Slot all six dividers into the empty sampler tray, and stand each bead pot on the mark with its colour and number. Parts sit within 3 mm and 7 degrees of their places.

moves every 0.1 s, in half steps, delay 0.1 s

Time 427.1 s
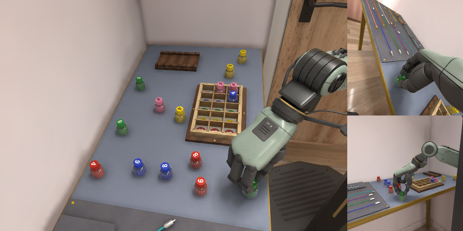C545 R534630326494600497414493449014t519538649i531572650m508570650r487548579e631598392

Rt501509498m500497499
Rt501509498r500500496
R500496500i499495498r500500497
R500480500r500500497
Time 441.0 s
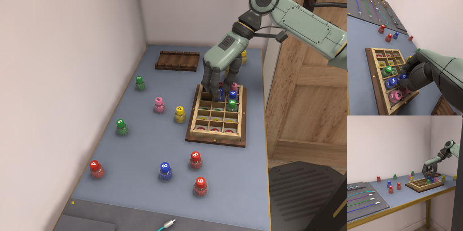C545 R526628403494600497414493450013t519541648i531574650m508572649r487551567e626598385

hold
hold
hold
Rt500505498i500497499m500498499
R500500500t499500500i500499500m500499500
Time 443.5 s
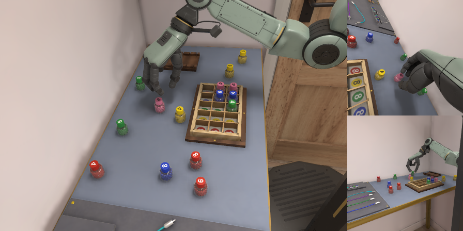C545 R481621402495600496414494450025t519534649i531578650m508578650r487549580e586591399

R475520501
R492510500
hold
hold
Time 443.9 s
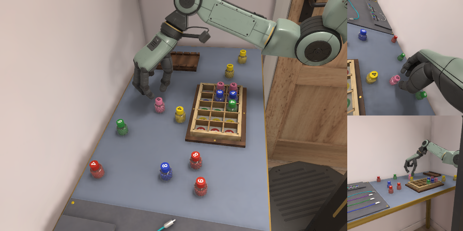C545 R478624402494600497414493450025t519534649i531578650m508578650r487549580e584590399

hold
hold
R505508494
R507516489
R507518489
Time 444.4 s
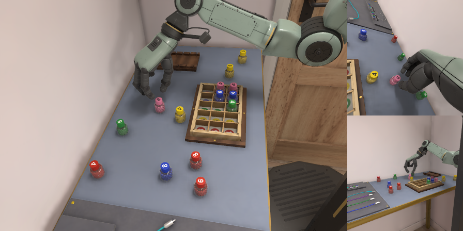C545 R478625401494600497414493450025t519534649i531578650m508578650r487549580e585590398

R505520490
R504522493
R501518498
R500510500
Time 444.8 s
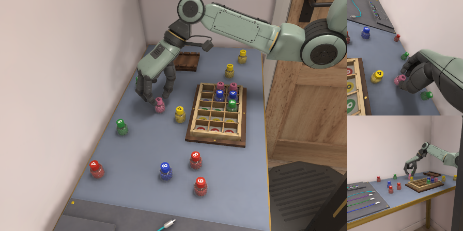C545 R479630400494600497414493450025t519534649i531578650m508578650r487549580e587591397

hold
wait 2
Rt500503500i500497500m500497500
Rt500505500i500496500m500495500
Ri500495500m500495500
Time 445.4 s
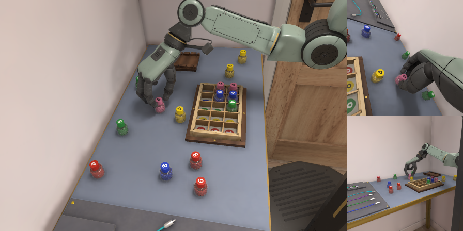C545 R479630400494600497414493450022t519536649i531577650m508577650r487549580e587591397

Rt500504500i500495500m500495500
Rt500504500i500495500m500495500
Rt500499500i499500500m500498500
Rt501504499i499499499m500499499r500500499
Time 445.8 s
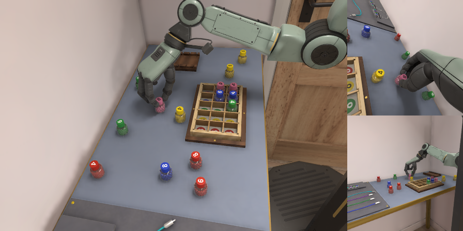C545 R479630400494600497414493450014t519538649i531572650m508572650r487549580e587591397

Rt501509497i499497498m500497498r500500496
Rt501513496i499495498m500496497
Rt501511497r500500496
Ri499494499m500495498r500500497
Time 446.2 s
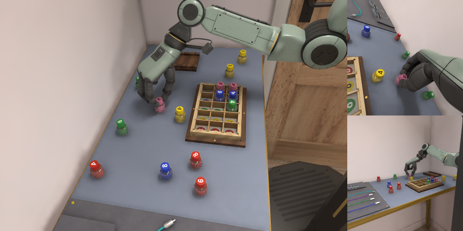C545 R479630400494600497414493450013t519540648i531573649m508572649r487549576e587591397

Rr500500497
R500488500r500500497
R500468500r500501497
R505446503
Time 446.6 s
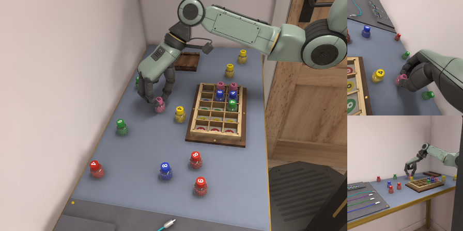C545 R479629400494600497414493450013t519540648i531572650m508572649r487549572e587591397

R514432504r500501497
R533436513
R559454524r500501497
R580474533
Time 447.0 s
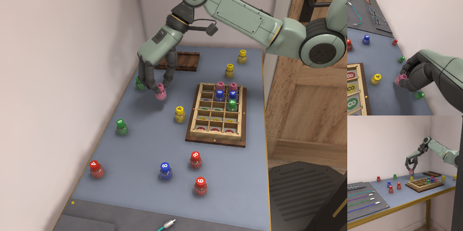C545 R484615402493600497414493450013t519540648i531572650m508572649r487550569e589592398

R589490534
R592500536
R590504536
R582510532
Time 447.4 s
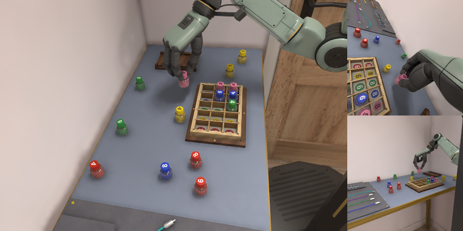C545 R507613410493600497414492450013t519540648i531572650m508572649r487551568e603596397

R571522529
R552532520
R526538509
R507530504
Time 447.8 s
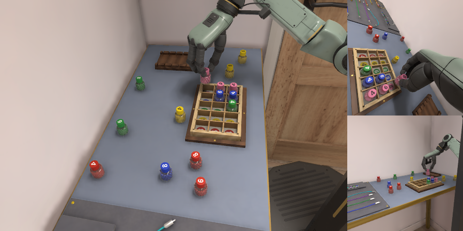C545 R518618414493600496414492450013t519540648i531572650m508572649r487551568e612597394

R502516501
hold
hold
hold
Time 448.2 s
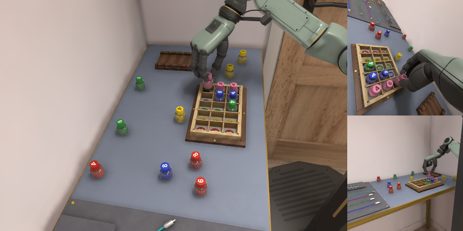C545 R518621415494600497414493450013t519540648i531572650m508572649r487551568e613597393

hold
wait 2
R498502501498500499500
R498508501496500499500
R498514501496500499500
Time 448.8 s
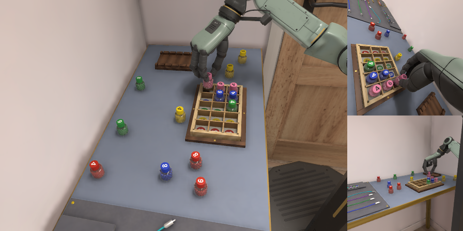C545 R518621415494600495414493450013t519540648i531572650m508572649r487551568e612597394

R500516500
R502518499
R502522499
R500520500
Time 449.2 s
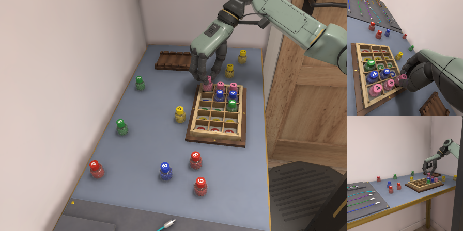C545 R518625415495600494414492450013t519540648i531572650m508572649r487551568e613597393

R500516500
R500512500
R500506500
hold
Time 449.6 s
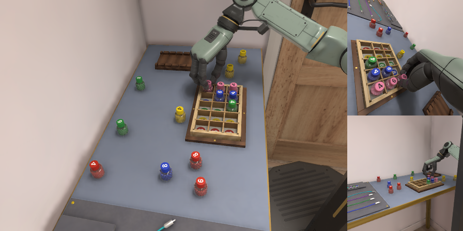C545 R518629415495600494414492450013t519540648i531572650m508572649r487551568e614597393

hold
Rt500508498i500496499m499497499r500501500
R500500500t500503500i500499500m500499500
R500502500t500499500i500501500m500501500r500499500
Rr500499500
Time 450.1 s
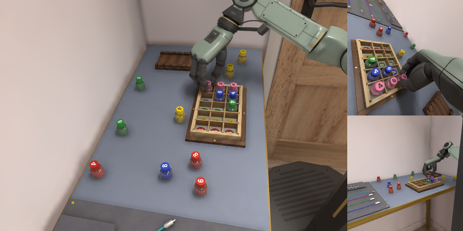C545 R518629415495600494414492450014t519539649i531573650m508572650r487552568e614597393

Rt500499500i500501500
Rt500499500i500501500m500501500
Rt500497500i500503500m500503500
Rt500496500i499505500m500505500
Rr500500501
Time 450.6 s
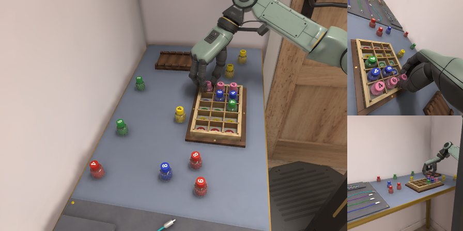C545 R518629415495600494414492450021t519536649i531576650m508576650r487550568e614597393

Ri500502500r500499506
R500496500r500497507
R498476499r500498508
R491456492r500499506
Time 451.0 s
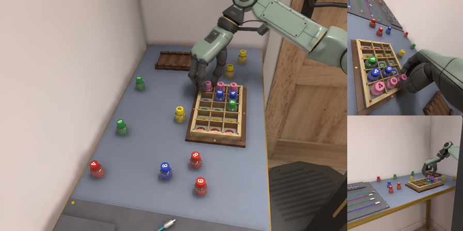C545 R518627414495600494414492450025t519534649i531578650m508578650r487548575e613597393

R471460471
R449472448r500501503
R435486434502498501500
R429496429
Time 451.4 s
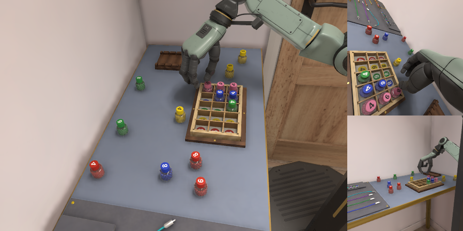C545 R506620402495600496414493449025t519534649i531578650m508578650r487549580e607597394

R434500432502500501500
R443504442
R458514458
R476522474
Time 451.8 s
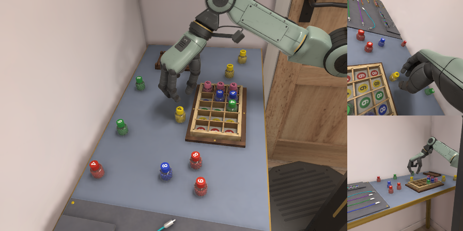C545 R495622392495600497414494449025t519534649i531578650m508578650r487549580e600595393

R490516488
R498504499
hold
hold
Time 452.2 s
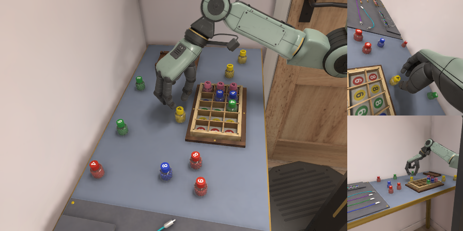C545 R494624390494600496414493449025t519534649i531578650m508578650r487549580e600595393

hold
R505512494
R509524487
R507530489
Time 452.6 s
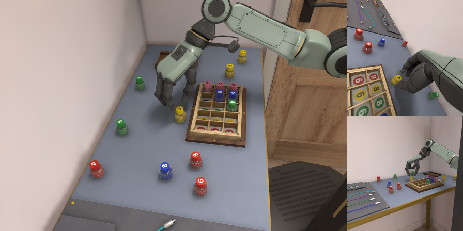C545 R495627389494600496414493449025t519534649i531578650m508578650r487549580e601596392

R505528494
R501516498
hold
R500500500
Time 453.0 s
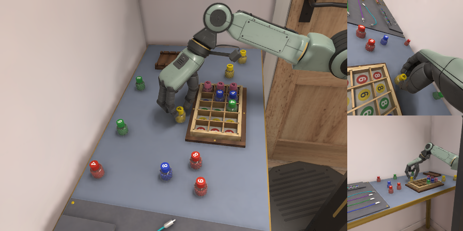C545 R495630388494600496414493449025t519534649i531578650m508578650r487549580e603596391

hold
Rt501502500i500497500m500498500
Rt501505500i500494500m500495500
Ri500494500
Rt500505500i500494500m500495500
Rt500499500i500498500m500495500
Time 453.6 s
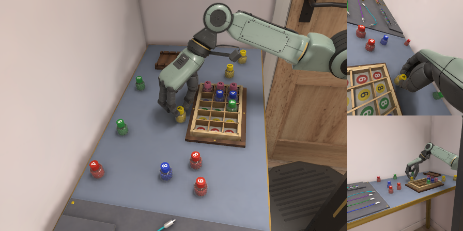C545 R495630388494600496414493449015t519538649i531573651m508572650r487549580e603596391

Rt500499500i500499499m500495500
Rm500495500
Rt500504499i500497499m500500499
Rt501508498i499495499m500499499r500500498
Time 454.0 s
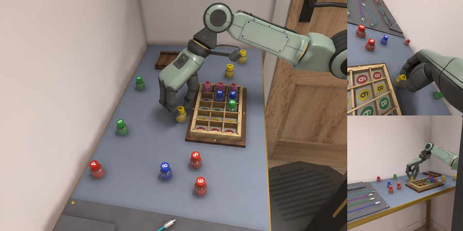C545 R495630388494600496414493449015t519536649i531572650m508569650r487549580e603596391

Rt501512497i499494499m500498498r500500496
Rt501510498
Rt501509498m499496499r500500496
R500496500t501508498r500500497
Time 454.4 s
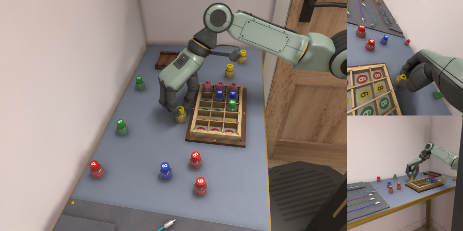C545 R495630388494600496414493449013t519538649i531571650m508570650r487549576e603596391

R500476500r500500497
R502452499r500500497
R515434495
R533426492i499494498m500498498r500501497
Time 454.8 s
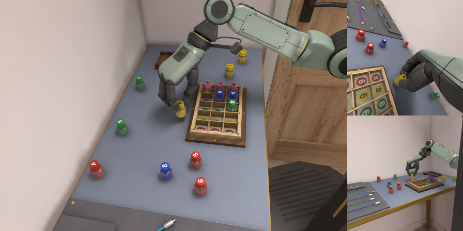C545 R496621388494600496414493449013t519538649i531571650m508569650r487549572e602596392

R565446487
R591472484t501510497i499493498m500497498r500501497
R605490480t502511497m500496499r500501498
R605500480t502512497
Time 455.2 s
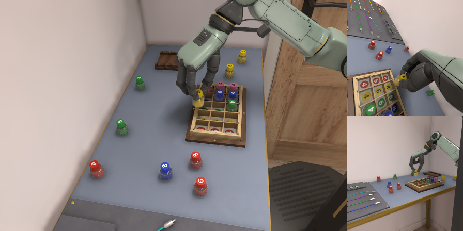C545 R517612384493600497414492449012t519539648i531571650m508569649r487550568e615598389

R595514482t502511497r499502499
R579526485i498492497
R550536492m500496498
R522538496t502509498i498493498m500497499
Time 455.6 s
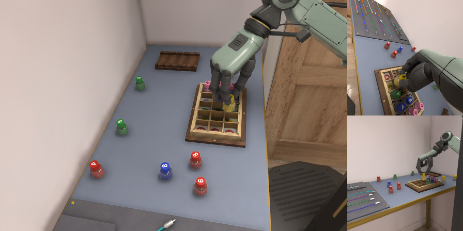C545 R531618381494600496414493449012t519538649i531571650m508569649r486552567e634597384

R506526498t502508498i499494498m500498499
hold
Rt501508498
hold
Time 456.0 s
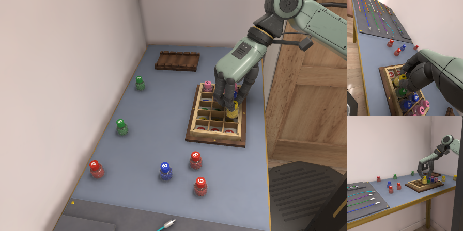C545 R532621381494600496414493449013t519538649i531571650m508569650r486552567e636597383

hold
hold
R500500500
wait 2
R498504501
R496508501498500501500
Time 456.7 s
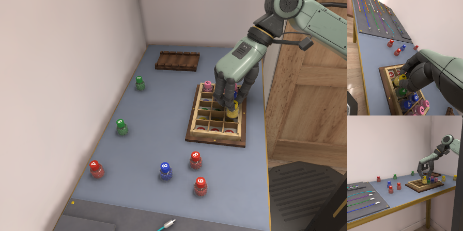C545 R532621381494600496414493449013t519538649i531571650m508569650r486552567e636597383

R496512501
R500516500
R502520499
R500522500
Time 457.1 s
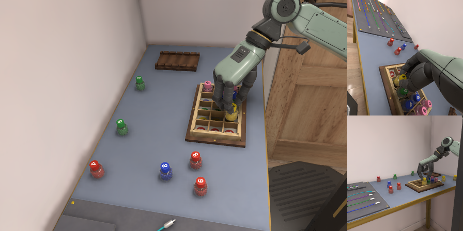C545 R531625381494600495414492449013t519538649i531571650m508569650r486552567e637597383

R500520500
R500516500
R500510500
R500506500
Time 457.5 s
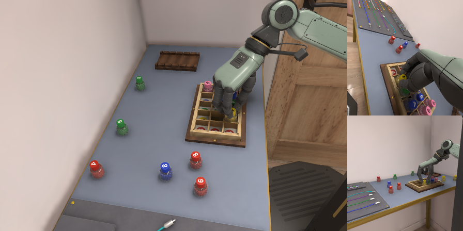C545 R531628381494600495414492449013t519538649i531571650m508569650r486552567e638597383

hold
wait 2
Rt501504499i499497499m500499500
Rt501500500i500499500m500499500
Rt500499500i500501500m500501500
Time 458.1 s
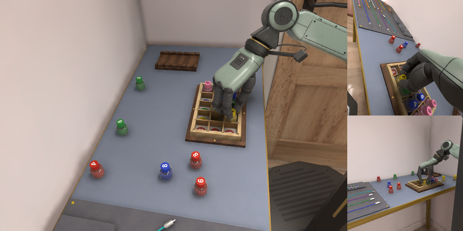C545 R531629381494600495414492449013t519538649i531571650m508569650r486552567e638597383

hold
Rt500499500i500501500m500502500
Ri500501500m500502500
Rt500495500i500506500m500506500r500500501
